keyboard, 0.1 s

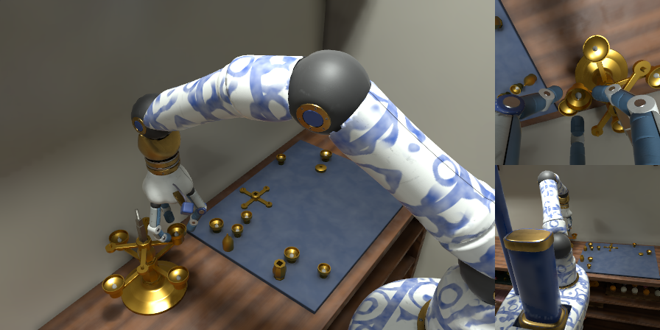R -159 626 644, 1 100 1, -100 1 -1, 41, tips 0 -29 147, 25 14 147, -25 14 147. Base. Camera 802, -2 60 80, 100 3 0

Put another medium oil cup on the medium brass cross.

> d10 r7 w12 e1 z7
